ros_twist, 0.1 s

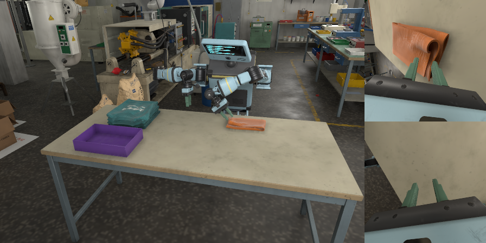R 422 -264 109, 15 8 -99, 99 -9 14, 37. L 465 32 56, 1 66 -75, -1 -75 -66, 33. Base. Camera 2095 170 788, -87 -25 -43, -26 96 -3

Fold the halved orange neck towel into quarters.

right_twist: {linear: {x: 0.000, y: 0.000, z: 0.000}, angular: {x: 0.00, y: 0.00, z: 0.00}}
right_gripper: {position: 0.037}
left_twist: {linear: {x: 0.000, y: -0.011, z: 0.071}, angular: {x: -0.29, y: -0.07, z: -0.03}}
left_gripper: {position: 0.033}
cmd_vel: {linear: {x: 0.000, y: 0.000}, angular: {z: 0.00}}
